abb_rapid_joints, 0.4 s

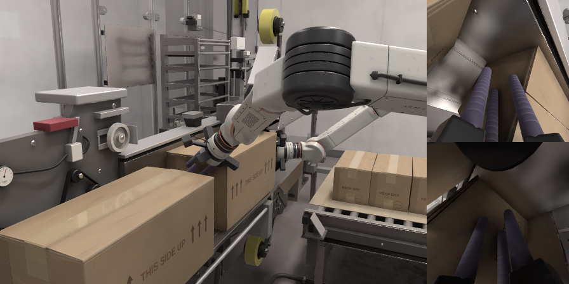R joints 81 60 60 78 92 -44 23, 801 -383 125, 90 43 -3, 43 -90 -1, 37. L joints 103 33 60 93 -120 -46 -25, 808 95 174, 72 -18 -67, 52 -50 69, 40. Torso joints 778. Camera 280 1020 513, 43 -87 -23, -90 -44 0
T_ROB_R: MoveAbsJ [80.6,60.1,59.6,77.6,91.8,-44.1,22.6], vmax, fine, tool0;
T_ROB_R: g_MoveTo 36.7;
T_ROB_L: MoveAbsJ [102.7,33.1,60.4,93.3,-119.6,-45.8,-24.7], vmax, fine, tool0;
T_ROB_L: g_MoveTo 39.5;
Set_torso [778.2];

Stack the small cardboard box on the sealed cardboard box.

T_ROB_R: MoveAbsJ [81.6,66.0,59.0,88.6,90.7,-44.5,17.7], vmax, fine, tool0;
T_ROB_R: g_MoveTo 41.0;
T_ROB_L: MoveAbsJ [104.0,37.8,60.3,100.4,-122.3,-41.8,-26.2], vmax, fine, tool0;
T_ROB_L: g_MoveTo 40.9;
Set_torso [779.4];
